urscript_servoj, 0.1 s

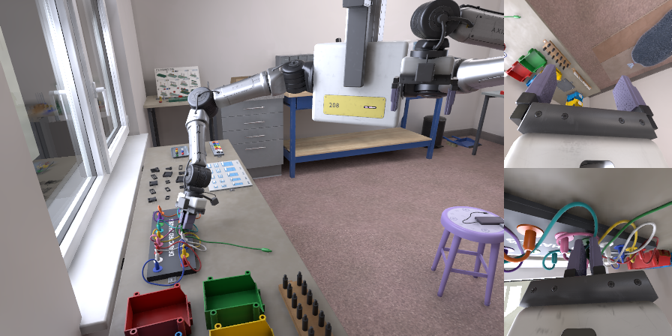R joints 65 63 -107 92 42 -36 66, 518 -442 46, 46 -5 -88, 12 99 0, 10. L joints 107 51 -83 117 109 -103 69, 430 221 482, 0 0 -100, 0 100 0, 94. Torso joints 355. Base. Camera 1225 250 634, -80 -47 -37, -49 87 -4
servoj([1.1406, 1.1030, -1.8613, 1.6052, 0.7357, -0.6231, 1.1605]) # right
rq_move(229) # right
servoj([1.8631, 0.8843, -1.4432, 2.0387, 1.9031, -1.7960, 1.2048]) # left
rq_move(0) # left
set_torso([0.355])
set_base([0.000, 0.000, 0.0000])

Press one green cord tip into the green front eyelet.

servoj([1.1188, 1.0953, -1.8638, 1.5910, 0.7263, -0.6146, 1.1699]) # right
rq_move(255) # right
servoj([1.8636, 0.8858, -1.4428, 2.0417, 1.9051, -1.7964, 1.2067]) # left
